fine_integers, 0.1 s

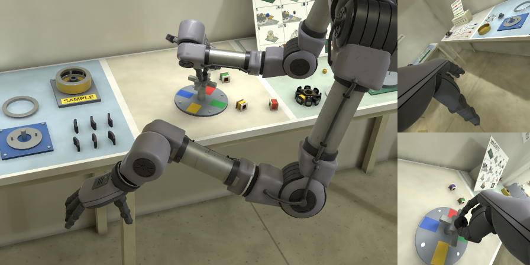R 383 -385 102, 0 0 -100, -46 -89 0, 11, tips 11 29 123, 22 65 124, 5 45 63, -12 43 55, -28 40 51. L 518 346 188, 0 0 -100, -100 0 0, 96, tips 15 12 123, 26 -105 124, 5 -106 125, -16 -106 122, -40 -102 103. Base. Camera 248 1218 1131, 7 -78 -62, -99 -13 5
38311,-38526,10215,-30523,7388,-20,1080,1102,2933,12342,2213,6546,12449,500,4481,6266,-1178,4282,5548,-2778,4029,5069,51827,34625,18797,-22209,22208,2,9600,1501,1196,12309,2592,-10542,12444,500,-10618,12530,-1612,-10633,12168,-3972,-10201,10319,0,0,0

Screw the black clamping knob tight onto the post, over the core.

38252,-38671,10309,-30485,7508,22,0,2505,6733,10543,1914,3148,10745,500,4454,6276,-1167,4287,5543,-2749,4005,5111,51798,34564,18772,-22209,22212,3,9600,1500,1194,12310,2592,-10540,12445,500,-10616,12531,-1612,-10633,12168,-3972,-10201,10319,12,-4,1
